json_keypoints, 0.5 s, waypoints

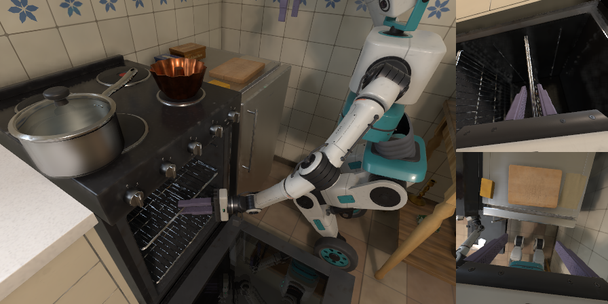R 440 12 1105, 0 0 -100, 0 -100 0, 128. L 506 638 556, 83 56 -6, 7 0 100, 29. Camera 102 1008 1246, 40 -67 -63, -85 -53 3
{"right": {"points": [440.3, 11.5, 1225.3, 440.3, 85.6, 1105.4, 440.3, -62.4, 1105.3]}, "left": {"points": [406.1, 570.8, 562.9, 507.3, 637.6, 579.9, 503.8, 637.5, 531.3]}}

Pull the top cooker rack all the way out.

{"right": {"points": [440.3, 11.4, 1225.4, 440.3, 85.5, 1105.4, 440.3, -62.5, 1105.3]}, "left": {"points": [402.4, 570.6, 563.0, 502.5, 637.5, 565.6, 501.0, 637.4, 545.7]}}
